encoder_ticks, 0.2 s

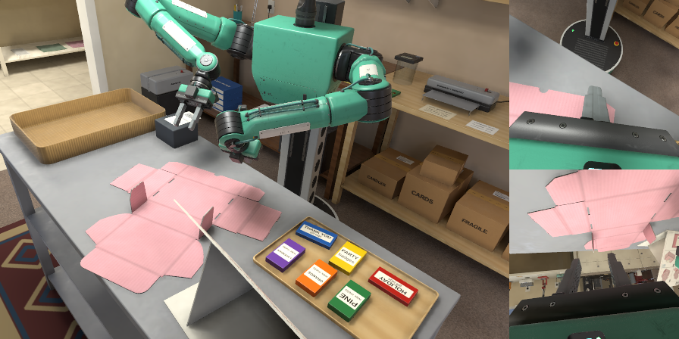R joints 121 41 -124 131 -133 63 -81, 571 -152 989, 74 8 -67, -10 99 0, 44. L joints 96 19 -106 76 133 -98 60, 542 66 924, -63 -6 -77, -10 99 1, 0. Torso joints 561. Base. Camera 1412 532 1528, -75 -38 -55, -49 87 6
3426,2512,636,3536,531,2769,1131,44,3142,2269,842,2917,3564,929,2732,0,561,0,0,2048

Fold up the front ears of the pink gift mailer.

3423,2512,636,3540,521,2773,1137,44,3132,2263,844,2894,3578,908,2724,0,561,0,0,2048
